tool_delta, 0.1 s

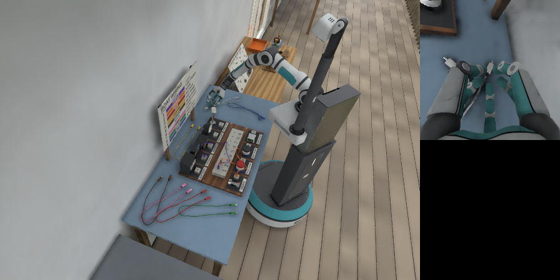R 56 1351 1556, -60 70 -39, -33 23 92, 29, tips 0 -23 146, 22 -7 147, 13 18 147, -13 18 147, -22 -7 147. Base. Camera 2196, 3 76 65, 100 -4 0

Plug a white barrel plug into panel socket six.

R505498512500500500501t500500500i500500500m500500500r500501500l500500500 B500500500
